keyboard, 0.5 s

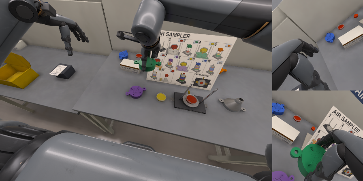R 57 287 379, 0 100 0, 40 0 92, 80, tips 17 -3 124, 28 95 127, 6 92 125, -13 42 56. L -268 219 411, 0 100 0, -21 0 -98, 96, tips 17 13 122, 29 -106 123, 6 -107 125, -18 -107 121. Base. Camera 496, 0 81 58, 100 0 0

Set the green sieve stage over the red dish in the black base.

R> d107 r19 s47 e2 x15 L> d1 w1
